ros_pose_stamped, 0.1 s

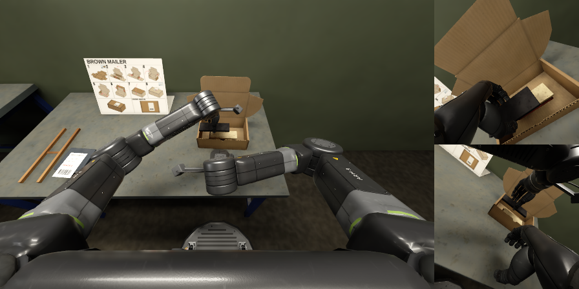R 319 3 128, 0 0 -100, 100 -6 0, 63, tips 15 8 124, 21 85 125, 4 86 125, -13 86 121, -27 88 109. L 551 12 127, -1 0 -100, -100 6 1, 45, tips 15 -16 124, 21 -76 126, 4 -76 125, -12 -75 122, -27 -71 109. Base. Head 0 52. Camera 80 0 616, 59 0 -80, 0 -100 0
right_pose: {position: {x: 0.3195, y: 0.0028, z: 0.1279}, orientation: {x: -0.727, y: -0.686, z: -0.001, w: 0.001}}
right_gripper: {position: 0.0628}
right_thumb: {thumb_x: 0.0149, thumb_y: 0.0078, thumb_z: 0.1245}
right_index: {index_x: 0.0210, index_y: 0.0854, index_z: 0.1252}
right_middle: {middle_x: 0.0044, middle_y: 0.0856, middle_z: 0.1251}
right_ring: {ring_x: -0.0130, ring_y: 0.0860, ring_z: 0.1215}
right_little: {little_x: -0.0271, little_y: 0.0880, little_z: 0.1092}
left_pose: {position: {x: 0.5505, y: 0.0116, z: 0.1271}, orientation: {x: 0.685, y: -0.728, z: -0.005, w: 0.003}}
left_gripper: {position: 0.0447}
left_thumb: {thumb_x: 0.0152, thumb_y: -0.0160, thumb_z: 0.1244}
left_index: {index_x: 0.0209, index_y: -0.0756, index_z: 0.1255}
left_middle: {middle_x: 0.0038, middle_y: -0.0758, middle_z: 0.1254}
left_ring: {ring_x: -0.0123, ring_y: -0.0753, ring_z: 0.1217}
left_little: {little_x: -0.0274, little_y: -0.0713, little_z: 0.1093}
base: {forward: 0.0000, left: 0.0000, turn_left: 0.000}
head: {pan: 0.000, tilt: 0.908}

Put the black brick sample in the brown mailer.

right_pose: {position: {x: 0.3195, y: 0.0026, z: 0.1280}, orientation: {x: -0.727, y: -0.687, z: -0.001, w: 0.001}}
right_thumb: {thumb_x: 0.0150, thumb_y: 0.0079, thumb_z: 0.1245}
right_index: {index_x: 0.0210, index_y: 0.0856, index_z: 0.1252}
right_middle: {middle_x: 0.0044, middle_y: 0.0858, middle_z: 0.1251}
right_ring: {ring_x: -0.0130, ring_y: 0.0861, ring_z: 0.1215}
right_little: {little_x: -0.0271, little_y: 0.0876, little_z: 0.1090}
left_pose: {position: {x: 0.5677, y: -0.0306, z: 0.1118}, orientation: {x: 0.685, y: -0.729, z: -0.002, w: 0.001}}
left_gripper: {position: 0.0298}
left_thumb: {thumb_x: 0.0153, thumb_y: -0.0381, thumb_z: 0.1203}
left_index: {index_x: 0.0207, index_y: -0.0635, index_z: 0.1234}
left_middle: {middle_x: 0.0040, middle_y: -0.0688, middle_z: 0.1234}
left_ring: {ring_x: -0.0124, ring_y: -0.0725, ring_z: 0.1215}
left_little: {little_x: -0.0274, little_y: -0.0712, little_z: 0.1093}
head: {pan: -0.002, tilt: 0.907}
